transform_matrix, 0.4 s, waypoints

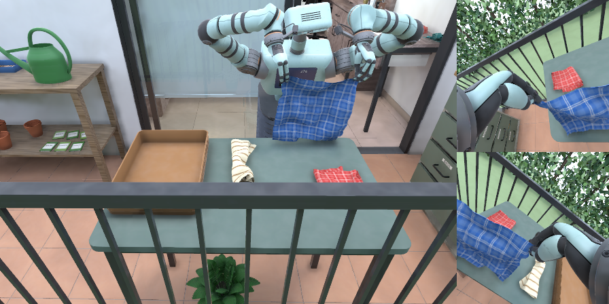R 590 -117 1087, 0 21 -98, 100 0 0, 0, tips 12 46 99, 19 43 104, 3 43 103. L 589 120 1087, 11 -24 -97, -91 -42 0, 0, tips 11 -47 99, 17 -35 101, 3 -44 104. Base. Camera 1523 -262 1468, -81 -4 -59, -4 100 -2
right matrix: -0.001 1.000 -0.001 0.590 0.977 0.001 0.212 -0.117 0.212 0.000 -0.977 1.087; gripper: 0.000; thumb: 0.012 0.046 0.099; index: 0.019 0.043 0.104; middle: 0.003 0.043 0.103
left matrix: 0.407 -0.906 0.111 0.589 -0.875 -0.422 -0.235 0.120 0.260 -0.001 -0.966 1.087; gripper: 0.000; thumb: 0.011 -0.047 0.099; index: 0.017 -0.035 0.101; middle: 0.003 -0.044 0.104
base: 0.000 0.000 0.000

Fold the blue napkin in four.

right matrix: -0.001 1.000 -0.002 0.612 0.977 0.001 0.212 -0.117 0.212 -0.002 -0.977 1.068; thumb: 0.017 0.062 0.089; index: 0.016 0.026 0.095; middle: 0.004 0.037 0.100
left matrix: 0.428 -0.896 0.122 0.611 -0.864 -0.445 -0.236 0.121 0.266 -0.004 -0.964 1.068; thumb: 0.017 -0.062 0.089; index: 0.016 -0.027 0.095; middle: 0.004 -0.037 0.100
